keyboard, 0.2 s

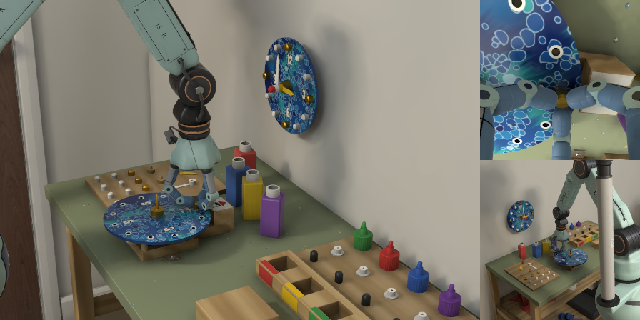R -79 716 1392, 2 100 1, 99 -2 11, 10, tips 0 -11 132, 12 9 133, -11 8 132. Base. Camera 779, 0 41 91, 100 -1 0

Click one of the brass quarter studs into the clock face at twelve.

> d3 r9 w2 z5 thumb 0 1 -2 index 0 0 -3 middle 0 0 -3
